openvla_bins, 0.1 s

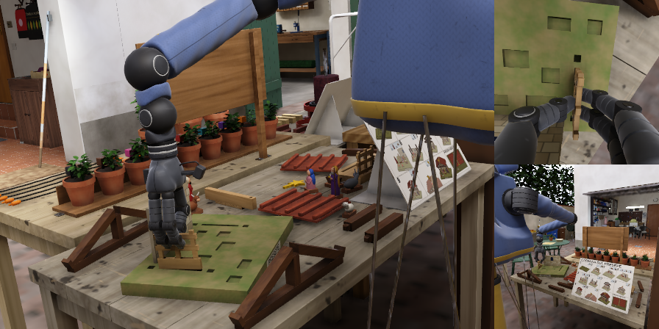R -153 156 1191, 11 97 21, -29 23 -93, 0, tips 0 -12 176, 15 10 177, -15 9 178. Base. Camera 554, -9 -96 -26

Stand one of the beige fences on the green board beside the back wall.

128 128 129 128 127 130 0 128 128 128 128 128 128 128 128 128 128 128 128
